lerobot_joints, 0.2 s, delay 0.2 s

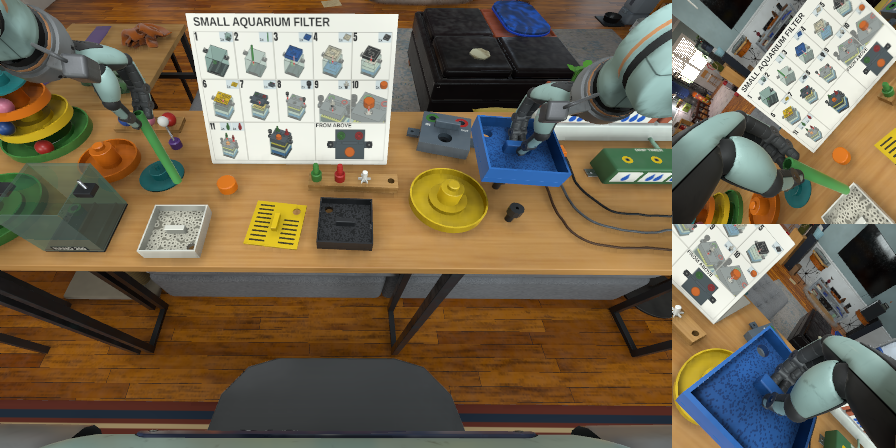R joints 74 90 -62 130 92 -81 89, 431 -271 232, 0 0 -100, 100 -1 0, 7, tips 14 28 105, 20 48 105, 7 47 104. L joints 79 91 -60 127 102 -83 79, 432 267 277, 0 1 -100, -100 8 0, 7, tips 13 -30 104, 20 -50 105, 6 -48 105. Torso joints 350. Base. Head 0 54. Camera 82 -1 543, 55 0 -83, 0 -100 0
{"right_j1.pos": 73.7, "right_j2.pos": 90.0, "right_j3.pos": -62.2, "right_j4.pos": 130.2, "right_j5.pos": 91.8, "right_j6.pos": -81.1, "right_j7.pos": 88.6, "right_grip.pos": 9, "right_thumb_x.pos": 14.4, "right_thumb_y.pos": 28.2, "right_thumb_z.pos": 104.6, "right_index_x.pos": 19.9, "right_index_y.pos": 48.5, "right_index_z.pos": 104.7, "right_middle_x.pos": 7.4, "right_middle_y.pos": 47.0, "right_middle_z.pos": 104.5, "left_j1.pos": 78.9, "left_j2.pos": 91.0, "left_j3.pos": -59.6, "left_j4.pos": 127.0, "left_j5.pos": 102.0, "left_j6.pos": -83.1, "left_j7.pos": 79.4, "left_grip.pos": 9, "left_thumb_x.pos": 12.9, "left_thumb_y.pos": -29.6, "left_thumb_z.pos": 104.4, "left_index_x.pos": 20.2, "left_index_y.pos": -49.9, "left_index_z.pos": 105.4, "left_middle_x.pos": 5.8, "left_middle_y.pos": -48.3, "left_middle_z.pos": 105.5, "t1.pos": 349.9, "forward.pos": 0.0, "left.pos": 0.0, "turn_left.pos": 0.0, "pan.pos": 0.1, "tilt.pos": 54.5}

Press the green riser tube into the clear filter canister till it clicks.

{"right_j1.pos": 73.7, "right_j2.pos": 90.0, "right_j3.pos": -62.2, "right_j4.pos": 130.2, "right_j5.pos": 91.8, "right_j6.pos": -81.1, "right_j7.pos": 88.5, "right_grip.pos": 0, "right_thumb_x.pos": 13.6, "right_thumb_y.pos": 43.8, "right_thumb_z.pos": 99.4, "right_index_x.pos": 18.5, "right_index_y.pos": 43.0, "right_index_z.pos": 102.8, "right_middle_x.pos": 4.6, "right_middle_y.pos": 36.9, "right_middle_z.pos": 99.2, "left_j1.pos": 78.9, "left_j2.pos": 91.0, "left_j3.pos": -59.6, "left_j4.pos": 127.0, "left_j5.pos": 102.0, "left_j6.pos": -83.1, "left_j7.pos": 79.4, "left_grip.pos": 0, "left_thumb_x.pos": 13.9, "left_thumb_y.pos": -38.8, "left_thumb_z.pos": 101.5, "left_index_x.pos": 19.6, "left_index_y.pos": -46.2, "left_index_z.pos": 103.8, "left_middle_x.pos": 5.5, "left_middle_y.pos": -43.8, "left_middle_z.pos": 103.4, "t1.pos": 349.9, "forward.pos": -5.1, "left.pos": 129.8, "turn_left.pos": 0.0, "pan.pos": -0.1, "tilt.pos": 54.4}
